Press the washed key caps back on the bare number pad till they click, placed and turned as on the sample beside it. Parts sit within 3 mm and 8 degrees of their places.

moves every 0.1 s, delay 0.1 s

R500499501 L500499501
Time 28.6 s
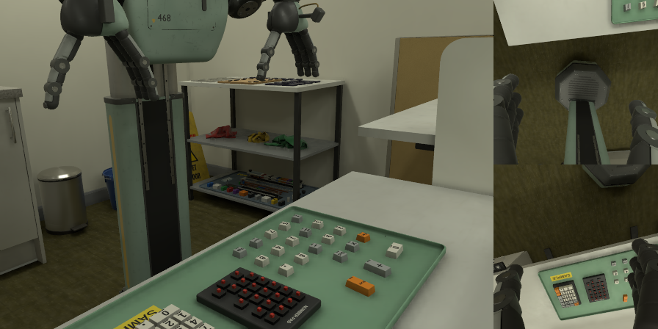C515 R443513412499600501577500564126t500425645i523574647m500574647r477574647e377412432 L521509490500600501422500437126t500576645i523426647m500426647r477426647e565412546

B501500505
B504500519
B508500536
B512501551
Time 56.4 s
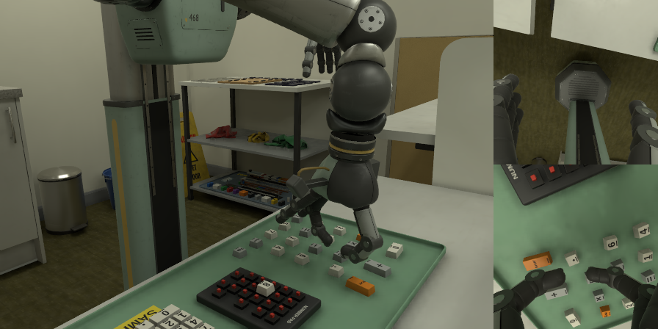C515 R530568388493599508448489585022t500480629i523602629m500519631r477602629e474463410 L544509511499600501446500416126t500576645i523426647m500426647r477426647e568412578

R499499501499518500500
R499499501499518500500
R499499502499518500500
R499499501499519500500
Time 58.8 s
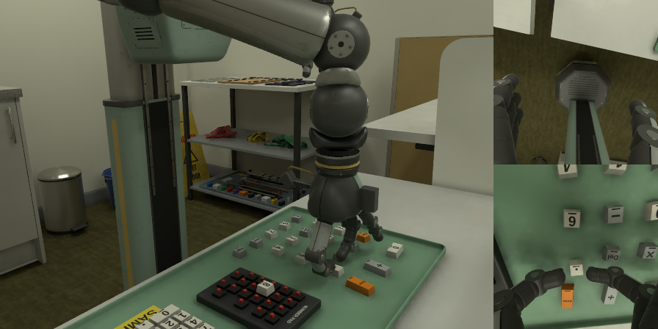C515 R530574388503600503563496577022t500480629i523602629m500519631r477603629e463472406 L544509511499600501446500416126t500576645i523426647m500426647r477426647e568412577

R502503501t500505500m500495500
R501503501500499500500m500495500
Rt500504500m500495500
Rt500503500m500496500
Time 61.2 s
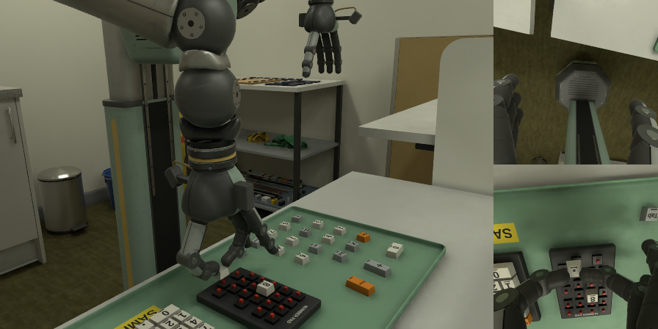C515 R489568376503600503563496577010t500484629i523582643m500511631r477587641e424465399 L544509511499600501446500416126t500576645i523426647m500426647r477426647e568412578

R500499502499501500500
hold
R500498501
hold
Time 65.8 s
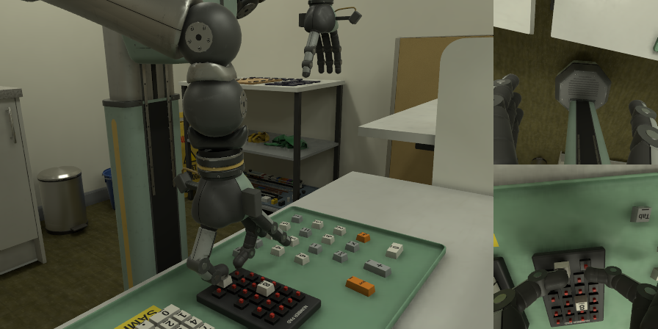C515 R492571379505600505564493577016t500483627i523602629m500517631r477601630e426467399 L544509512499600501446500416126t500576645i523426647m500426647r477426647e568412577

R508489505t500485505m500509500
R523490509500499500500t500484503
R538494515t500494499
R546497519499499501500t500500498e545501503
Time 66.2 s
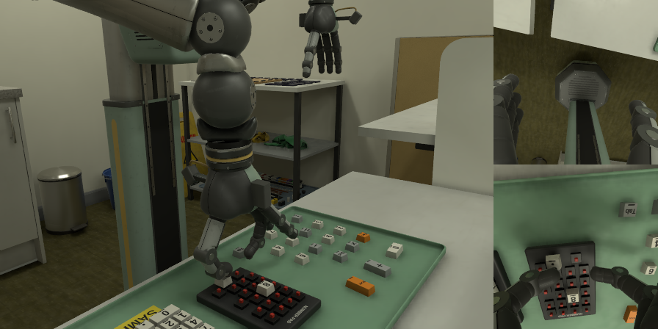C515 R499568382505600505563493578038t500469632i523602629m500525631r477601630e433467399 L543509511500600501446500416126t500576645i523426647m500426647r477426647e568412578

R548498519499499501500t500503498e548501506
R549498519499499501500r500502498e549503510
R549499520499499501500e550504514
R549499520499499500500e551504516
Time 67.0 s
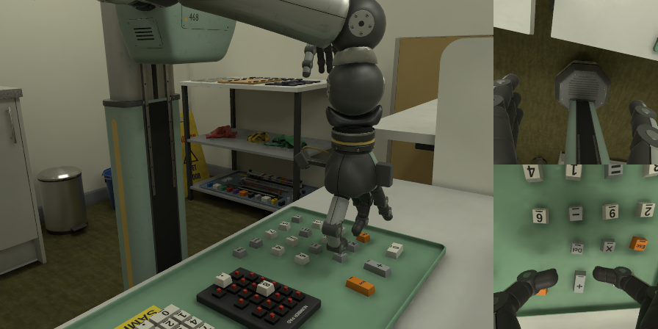C515 R542568397501600503560496580037t500471629i523602629m500526631r477601631e477470413 L544509511500600501446500416126t500576645i523426647m500426647r477426647e568412578

R539506516
R525513511499499500500
R512516505
R503511502
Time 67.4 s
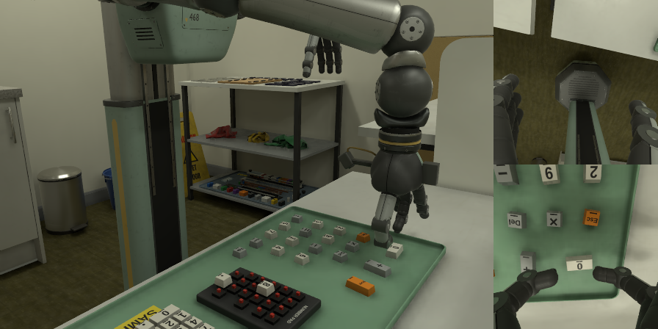C515 R557572402501600502559498581037t500471629i523602629m500526631r477601631e492474426 L544509512499600501446500416126t500576645i523426647m500426647r477426647e568412577

hold
hold
hold
R498499501
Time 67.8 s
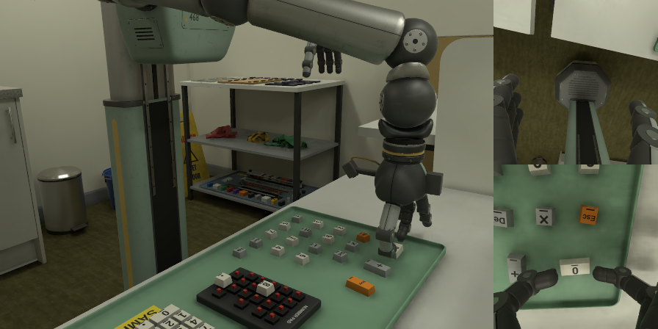C515 R557574402501600502559498581037t500471629i523602629m500526631r477601631e493475427 L544509512499600501446500416126t500576645i523426647m500426647r477426647e568412578

hold
R497500502
hold
hold
R498499501
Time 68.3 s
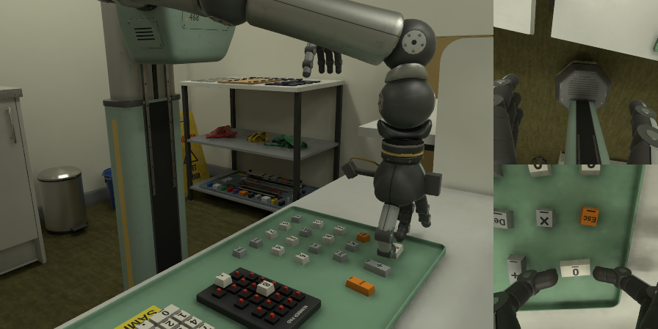C515 R557575402501600502559498581037t500471629i523602629m500526631r477601631e492475426 L544509512499600501446500416126t500576645i523426647m500426647r477426647e568412578

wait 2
R499500501t500503500m500496500r500502498
R499502500t500505500m500495500
Rm500495500
Rt500504500r500502498
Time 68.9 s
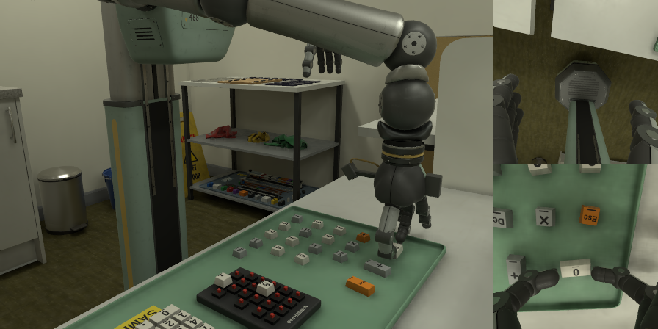C515 R557575402501600502559498581031t500474629i523602629m500523631r477601631e493476427 L544509512499600501446500416126t500576645i523426647m500426647r477426647e568412578

Rm500500499
Rt500499499i500499501m500497499r500502498
Rt500501498i500496503m500494497r500499501
R498498502i500494505r500496503
R498491502t500503498i500494505m500494498r500494504
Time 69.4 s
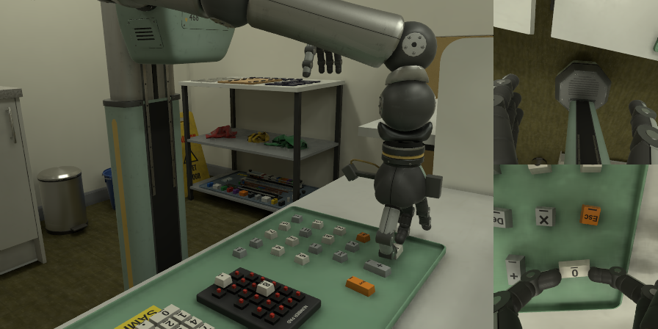C515 R557575402501600502559498581028t500475629i523599632m500521630r477598633e493475427 L544509512499600501446500416126t500576645i523426647m500426647r477426647e568412578

R496483500i500494505r500494504
R484479496500501500500i500493505r500493505
R470480492i500493504r500493504
R459488487i500493504r500493504
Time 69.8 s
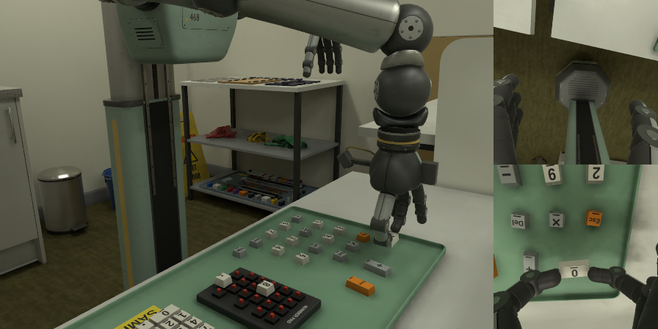C515 R551568400501600501560498580028t500475629i523591638m500521630r477590639e483470417 L544509512499600501446500416126t500576645i523426647m500426647r477426647e568412578

R453495485500501500500i500494504r500494503
R451499485r500495503
R450499485500501500500t500503499i500496503e456496477
R452499485500501500500i500496502e458495482
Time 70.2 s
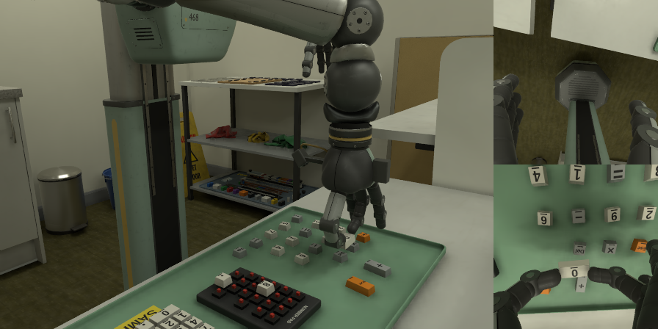C515 R533567394501600501561498579028t500475629i523586641m500521630r477584642e467469407 L544509511499600501446500416126t500576645i523426647m500426647r477426647e568412578

R451499484500501500500e456496486
R451499485500501500500
R451499485501501500500
R453499485500502500500
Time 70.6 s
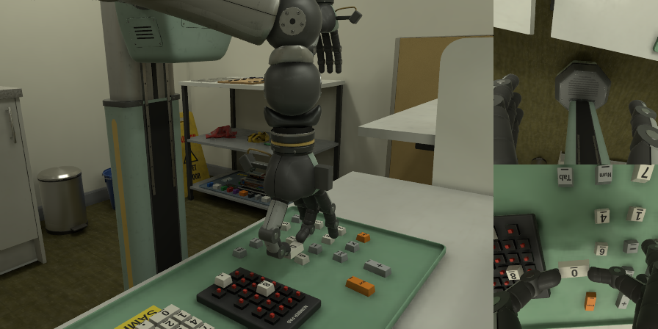C515 R512567388502600501562498579028t500475629i523582643m500521630r477582643e446467401 L544509511499600501446500416126t500576645i523426647m500426647r477426647e568412577

R458499487
R468501491
R478502494
R488501497
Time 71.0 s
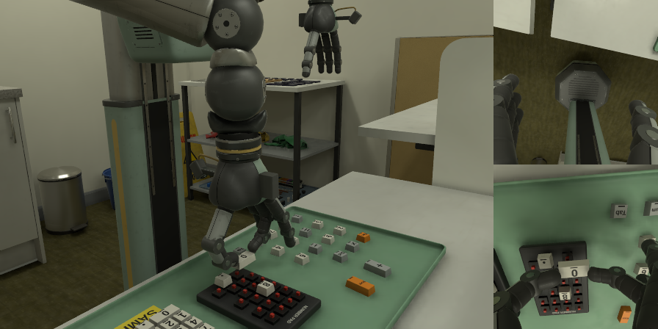C515 R495568382502600501563498578028t500475629i523582643m500521630r477582643e430466399 L543509511499600501446500416126t500576645i523426647m500426647r477426647e568412577

hold
hold
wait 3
R501498501
hold
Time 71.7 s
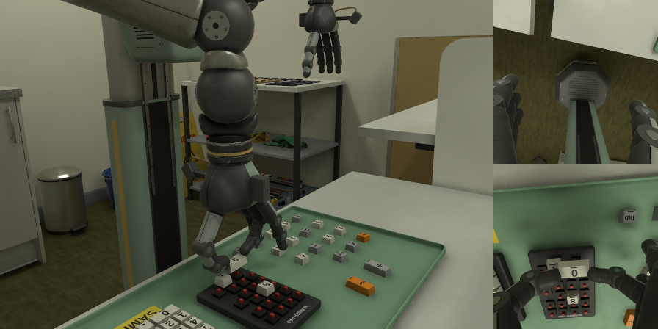C515 R493568382502600501563498578028t500475629i523582643m500521630r477582643e427466399 L544509511499600501446500416126t500576645i523426647m500426647r477426647e568412577

hold
hold
R500501502
R501502502
R501503501
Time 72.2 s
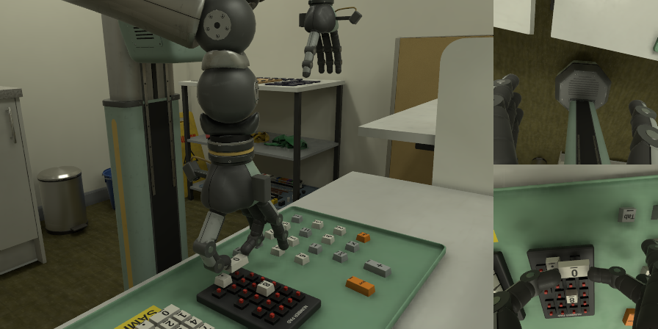C515 R494568382502600501563498578028t500475629i523582643m500521630r477582643e428466399 L544509511499600501446500416126t500576645i523426647m500426647r477426647e568412577

R500503501
R499503501
hold
R500500501
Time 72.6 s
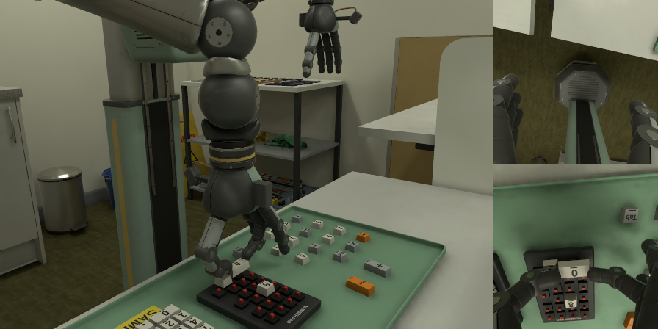C515 R494570382502600501563498578028t500475629i523582643m500521630r477582643e428467399 L544509511499600501446500416126t500576645i523426647m500426647r477426647e568412577

hold
hold
hold
R499499502500501499500t500502499m500497499
R499499502501501499500t500499500m500499500
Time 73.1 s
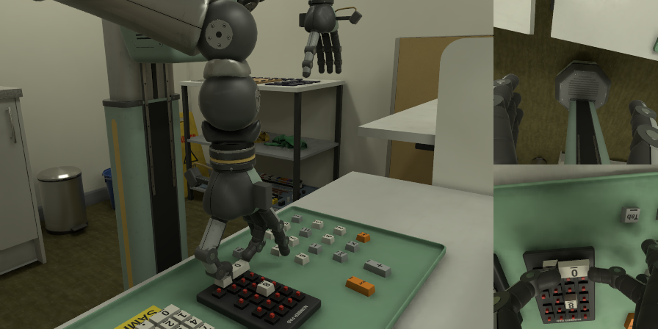C515 R494570382502600501563498577028t500475629i523582643m500521630r477582643e429467399 L544509511499600501446500416126t500576645i523426647m500426647r477426647e568412577

R500498501m500501500
R500497500
R500494501502499499500t500498500i500505498m500504500r500505497
R501492503503499498500t500497500i500511493m500506500r500512493
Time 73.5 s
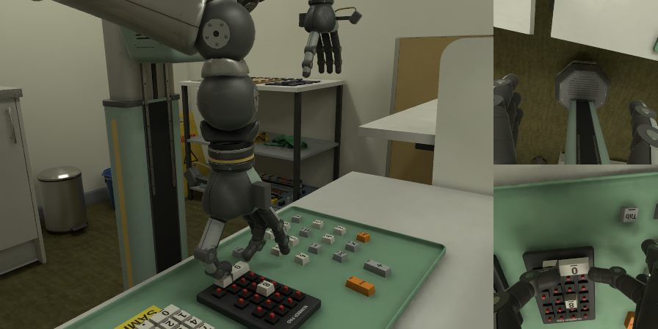C515 R494569382503600504563495577030t500474629i523584642m500522631r477583643e428467399 L544509511499600501446500416126t500576645i523426647m500426647r477426647e568412577

R507494511502500498500i500513491m500505500r500515490
R512498518i500513491r500513491
R509501514i500510493r500509493
R503503507i500506495r500506495
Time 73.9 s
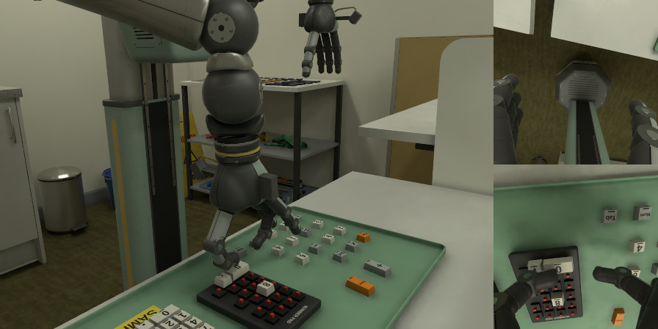C515 R498568387505600505563493577037t500472629i523598633m500526631r477598633e428467399 L544509511499600501446500416126t500576645i523426647m500426647r477426647e568412577

R500504502i500503497
R500505501
R500506501t500501500
R500506501
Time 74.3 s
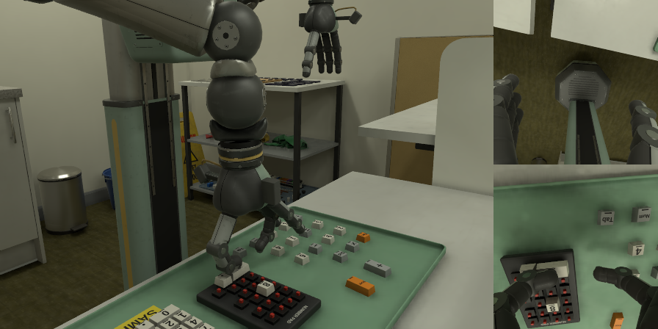C515 R498570387505600505563493577037t500472627i523602629m500527631r477602629e429468399 L543509511500600501446500416126t500576645i523426647m500426647r477426647e568412577

Rt500500502
R500505502
hold
Rt500499503
R500503502t500500503m500498500
R503496502t500504502m500495500
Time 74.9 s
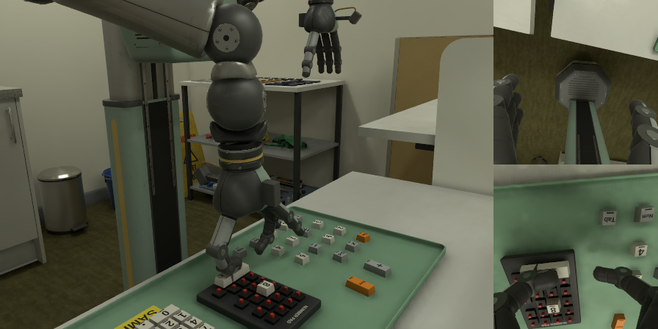C515 R498571387504600504563494577037t500472627i523602629m500527631r477602629e430468399 L544509512499600501446500416126t500576645i523426647m500426647r477426647e568412577

R509489503501501500500t500507502m500495500
R526490503500503500500t500504501m500495500e524496501
R542494503499504500500t500503500m500495500e543499503
R551497504499504501500t500502500m500495500
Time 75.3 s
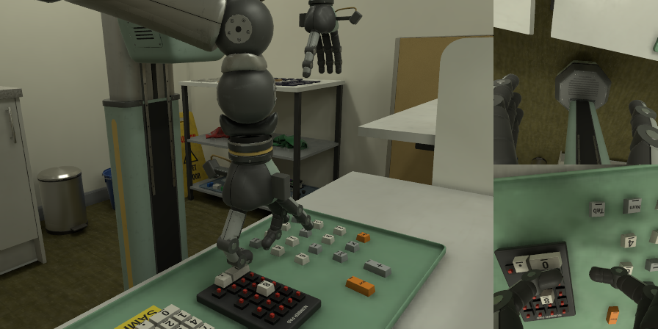C515 R506568387504600505565494575027t500477629i523602629m500521631r477602629e440467400 L544509511500600501446500416126t500576645i523426647m500426647r477426647e568412578

R553498504499505501500t500503500
R554499504499505501500t500503500
R554500505499505501500t500500499m500498499
R550502504498505501500t500504497i500497503m500492496r500497503
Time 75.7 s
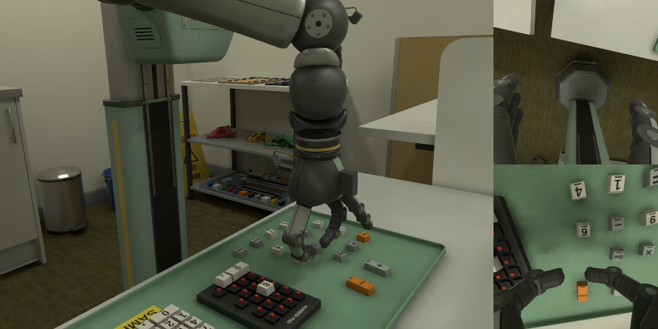C515 R529568388503600503571496571020t500479630i523602629m500517631r477602629e465470406 L544509511499600501446500416126t500576645i523426647m500426647r477426647e568412577

R544505504498504501500t500502499i500501500m500500501r500501500
R529511503499503500500t500503499i500499501m500497499r500499501
R514515502t500501501i500501499m500504502r500501499
R503511500i500501499
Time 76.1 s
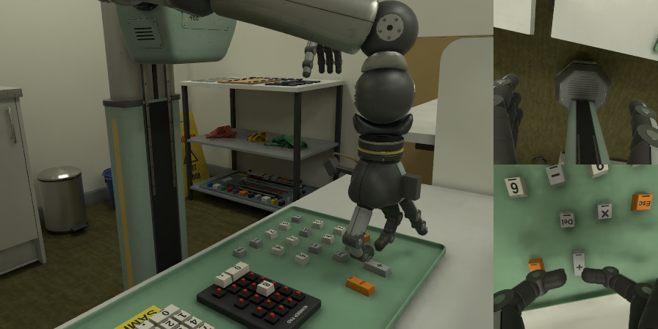C515 R546572389501600502575497566015t500481628i523601631m500514630r477601631e483474418 L544509512499600501446500416126t500576645i523426647m500426647r477426647e568412577

R499503500499500500500r500502498
hold
hold
Rr500503497
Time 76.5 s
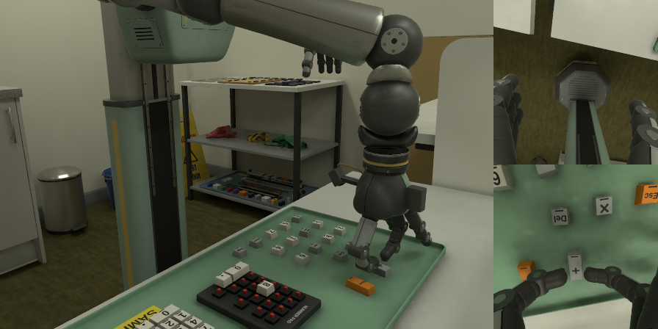C515 R546574388501600501575498567018t500482629i523601630m500517631r477601631e484475419 L544509512499600501446500416126t500576645i523426647m500426647r477426647e568412578

Rr500503497
hold
R498500502
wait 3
R498501501500499500500t500504500i500501499m500496500r500502498
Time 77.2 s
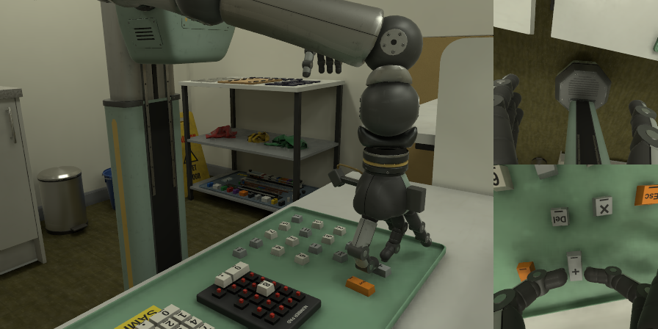C515 R546574388501600501575498567018t500482629i523601630m500517631r477600631e484475419 L544509512499600501446500416126t500576645i523426647m500426647r477426647e568412578

R498503501t500505500m500495500
R498502502500499500500m500495500
Rt500501499m500498499
Rt500502498i500499501m500496497r500499500
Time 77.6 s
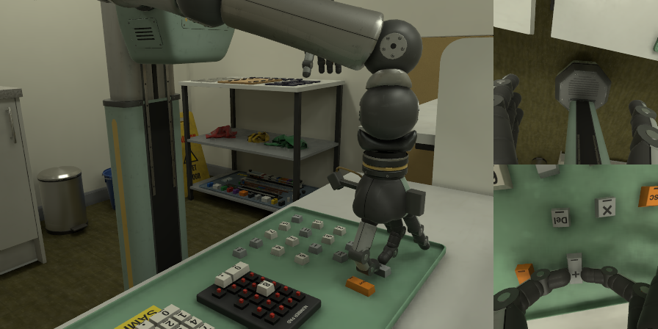C515 R546575388501600502574498568010t500485629i523601631m500513631r477600632e484476419 L544509512499600501446500416126t500576645i523426647m500426647r477426647e568412577

Ri500496504r500497503
Rt500503499i500494505m500496498r500495504
R499497501i500494505r500496503
R499490501i500495504
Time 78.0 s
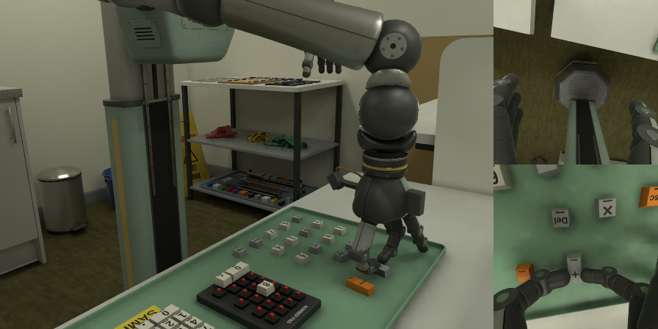C515 R546575388501600502574498568010t500485629i523596635m500513630r477594636e484475419 L544509512499600501446500416126t500576645i523426647m500426647r477426647e568412577

R496483501m500495498r500497502
R485479495500499499500t500503498r500497502
R471480488500498499500i500498501r500496502
R461488483501497500500
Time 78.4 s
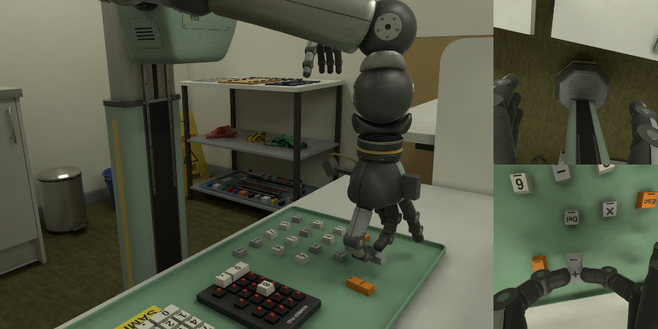C515 R542569387502600501573498568010t500485629i523592638m500513630r477591638e479472414 L544509512499600501446500416126t500576645i523426647m500426647r477426647e568412578

R455495480501496500500r500496502e463492479
R453498479500496500500i500497502r500494503
R453499479500496500500i500496503r500494503
R454499479500497500500
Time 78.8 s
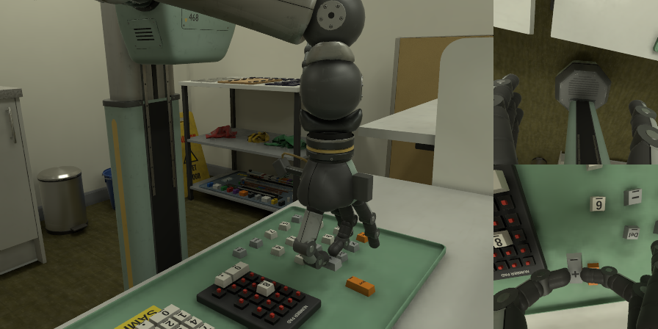C515 R520567377502600502568497573010t500485629i523589640m500513630r477584642e456468403 L544509511499600501446500416126t500576645i523426647m500426647r477426647e568412578

R454499479500497500500i500499501m500495498
R456499480500496500500i500502499
R460499482500497500500i500503498
R468501486500498500500
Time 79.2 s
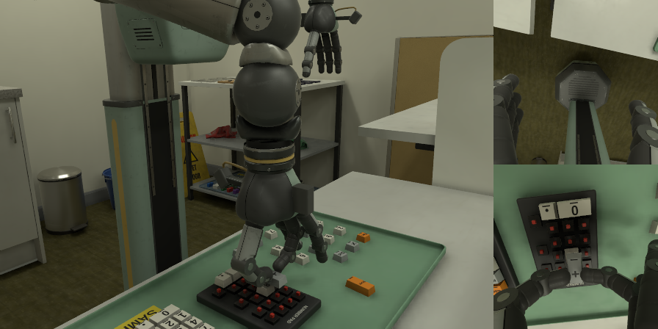C515 R501567368502600502565497576010t500485629i523589640m500513630r477583643e440466399 L544509511499600501446500416126t500576645i523426647m500426647r477426647e568412578

R477502491500498500500
R488501496
hold
hold
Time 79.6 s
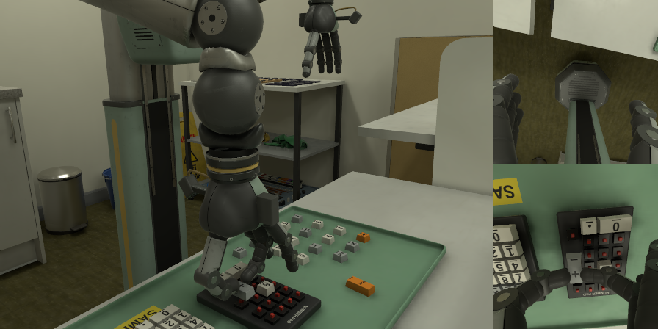C515 R495568365503600503563496577010t500485629i523589640m500513630r477583643e436467399 L544509511499600501446500416126t500576645i523426647m500426647r477426647e568412578

hold
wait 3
R501498501
hold
hold
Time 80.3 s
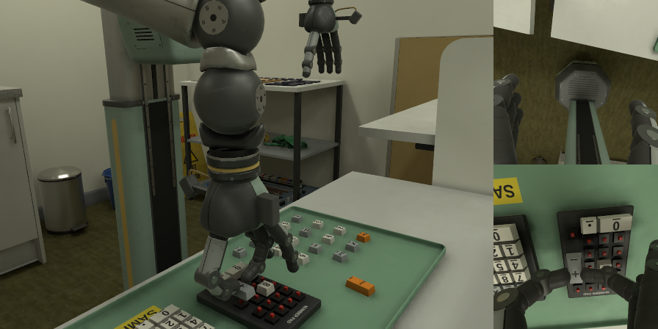C515 R495568365502600503563496577010t500485629i523589640m500513630r477583643e436467399 L544509511499600501446500416126t500576645i523426647m500426647r477426647e568412578

hold
R499501502
R500503501
R500504501
R500504501
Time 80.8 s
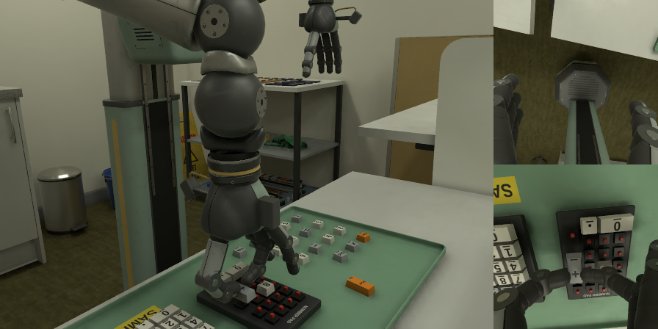C515 R495569365502600503564496577010t500485629i523589640m500513630r477583643e436467399 L544509511499600501446500416126t500576645i523426647m500426647r477426647e568412578

R500503502
R500502502
hold
hold
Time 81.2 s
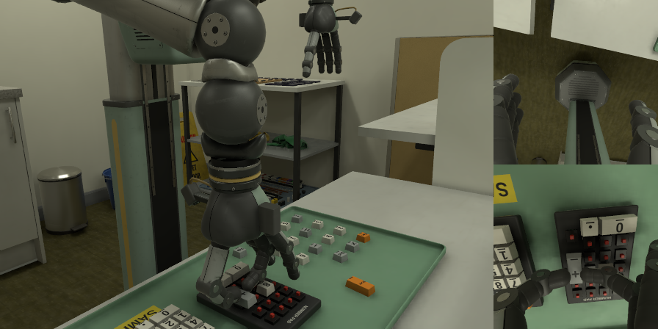C515 R496571365502600503564497577010t500485629i523589640m500512630r477583643e437468399 L544509511499600501446500416126t500576645i523426647m500426647r477426647e568412578

hold
R499499501500500499500t500502499m500498499
R499499501501500499500t500501500i500501500m500499500
R499498501t500499500m500501500
R500497501
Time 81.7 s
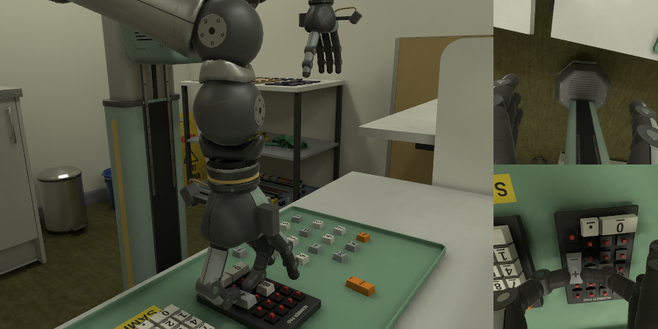C515 R495571365503600504563495577010t500485629i523589640m500513631r477583643e436468399 L544509511499600501446500416126t500576645i523426647m500426647r477426647e568412578

R500493501501500499500t500498500i500500501m500502500
R500491502502500498500t500496500i500506496m500504500r500510495
R504493508t500497500i500509493r500515491
R508497513i500509493r500514490
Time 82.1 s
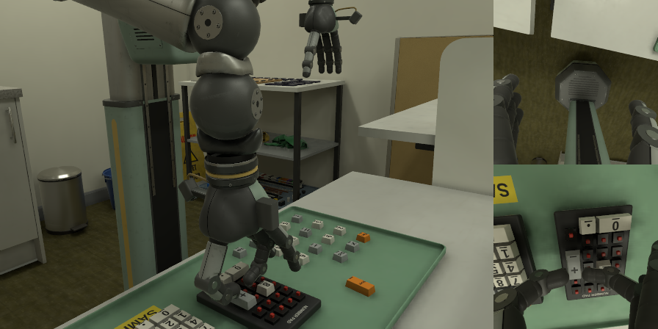C515 R496569365505600505563493577015t500483629i523593638m500515631r477588640e436467399 L544509511499600501446500416126t500576645i523426647m500426647r477426647e568412578

R507501510i500507494r500509493
R502503504i500506494r500507495
R500504502i500504496
R499505501r500502498
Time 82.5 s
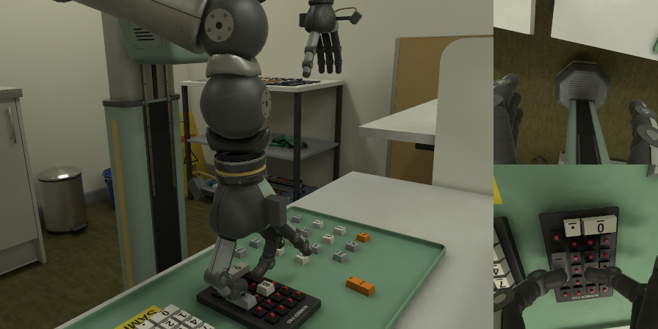C515 R498570368505600505563493577018t500482629i523598633m500517631r477602630e436468399 L544509511499600501446500416126t500576645i523426647m500426647r477426647e568412578

R499505501i500502498e507499500
R500506502i500505496r500502498e506500501
R500506502r500504497
Rt500498503
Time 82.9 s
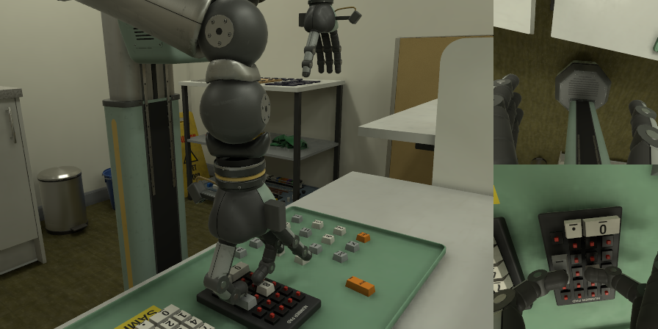C515 R498571368505600505564493577016t500483627i523600632m500517630r477601631e437468399 L544509512500600501446500416126t500576645i523426647m500426647r477426647e568412577

Rr500502498
Rt500497504
R500503502
R501496502t500496505
R505489503
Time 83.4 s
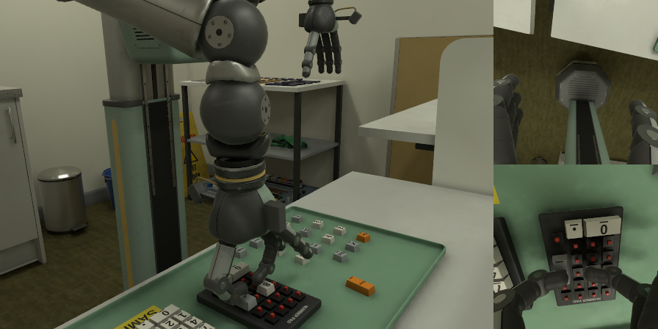C515 R498571368505600505564493577017t500483627i523602630m500517630r477603629e437468399 L544509512499600501446500416126t500576645i523426647m500426647r477426647e568412577

R518489506500502501500t500497504
R533493510499504501500t500500499
R542497513499504501500t500502498
R545499513499505501500
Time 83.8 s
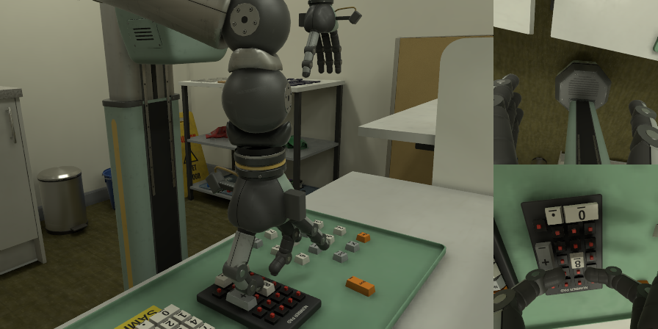C515 R506568370504600505566494575020t500479631i523602630m500517630r477603629e444467400 L543509511500600501446500416126t500576645i523426647m500426647r477426647e568412578

R546499513499505501500
R545500512498505501500
R541503511498504501500
R535506510499503501500
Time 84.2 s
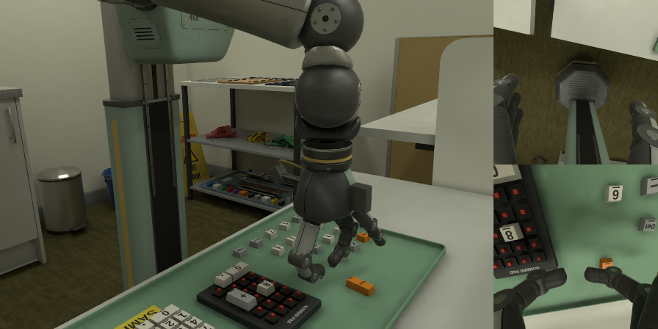C515 R526568374503600503571496570018t500481629i523602630m500517630r477603629e464469406 L544509511499600501446500416126t500576645i523426647m500426647r477426647e568412577

R522511508499502500500
R509514504499501500500
R500510501
R499502501
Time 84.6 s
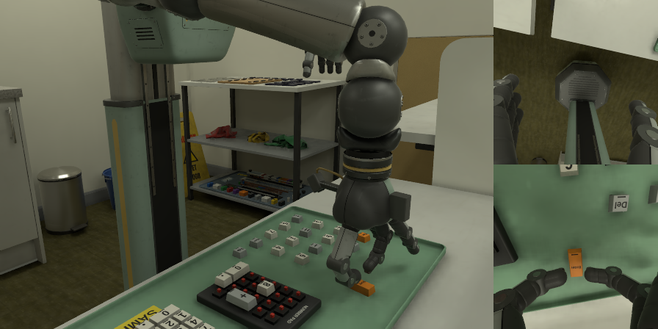C515 R537573377501600502573498568018t500481629i523602630m500517630r477603629e478474415 L544509512499600501446500416126t500576645i523426647m500426647r477426647e568412577

hold
hold
hold
hold
R498499502
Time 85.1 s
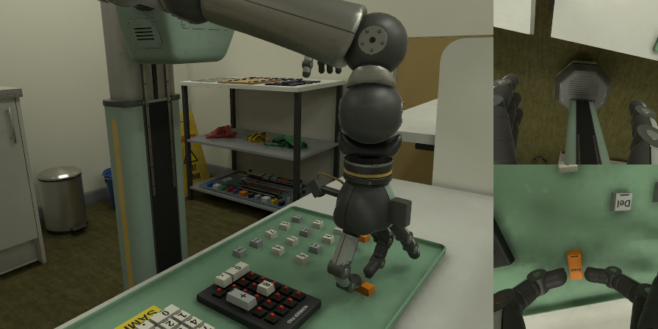C515 R537574377502600502573498568018t500481629i523602630m500517630r477603629e479474415 L544509512499600501446500416126t500576645i523426647m500426647r477426647e568412578

hold
R498499502
hold
hold
R498501502t500503499m500497500
